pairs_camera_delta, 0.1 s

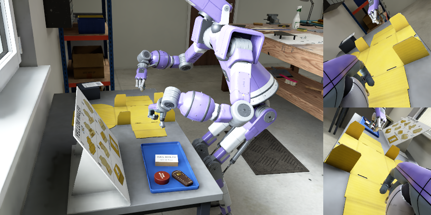R -112 -96 1797, -4 97 23, -10 23 -97, 28, tips 16 17 107, 16 77 108, 7 43 74, -10 40 66. L -20 74 1395, -11 86 51, 49 49 -72, 28, tips 16 -17 107, 16 -77 107, 6 -43 74, -10 -40 66. Base. Camera 655, 2 -92 -39

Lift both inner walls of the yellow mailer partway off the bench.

R: position x=-32 y=+21 z=+22 rotation rx=+1.6 ry=-2.2 rz=-1.1 grip=+1 thumb thumb_x=+0 thumb_y=-1 thumb_z=+0 index index_x=+0 index_y=+0 index_z=+0 middle middle_x=+0 middle_y=+0 middle_z=-1 ring ring_x=+0 ring_y=+0 ring_z=+0 | L: position x=-24 y=+35 z=-10 rotation rx=-1.4 ry=+2.6 rz=+0.2 grip=-1 thumb thumb_x=+0 thumb_y=+0 thumb_z=-1 middle middle_x=+0 middle_y=+0 middle_z=+0 ring ring_x=+0 ring_y=+0 ring_z=+0 | base forward=+0 left=+0 turn_left=+0.0
